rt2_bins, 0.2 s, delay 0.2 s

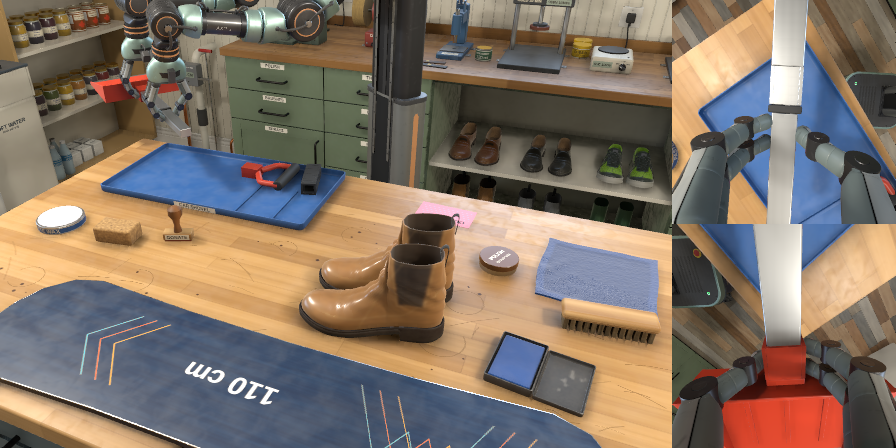R 655 -121 1066, 2 -9 -100, 100 1 2, 31, tips 0 -24 144, 12 24 146, -12 24 146. L 655 84 1067, 3 -26 -97, -100 -1 -3, 20, tips 0 19 145, 12 -19 147, -12 -19 146. Base. Camera 1012 1444 1550, -45 -73 -51, -85 53 0

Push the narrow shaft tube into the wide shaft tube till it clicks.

0 128 128 128 128 128 128 222 128 128 128 128 128 128 128 128 128 128 128 129 128 128 128 187 128 134 128 128 122 128 128 122 128 128 128 128
